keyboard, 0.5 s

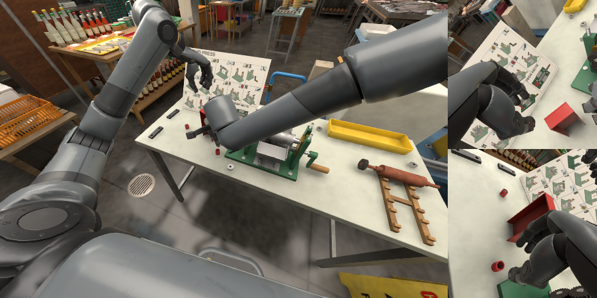R -31 413 397, 13 99 4, -32 0 95, 35, tips 17 21 124, 26 72 125, 6 72 125, -13 40 67. L -83 271 521, 0 100 0, -76 0 -65, 30, tips 17 -24 123, 26 -70 125, 6 -70 125, -15 -69 121. Base. Head 14 50. Camera 1311, 0 77 64, 100 0 0

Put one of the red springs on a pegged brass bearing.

R> d3 f52 w1 l1
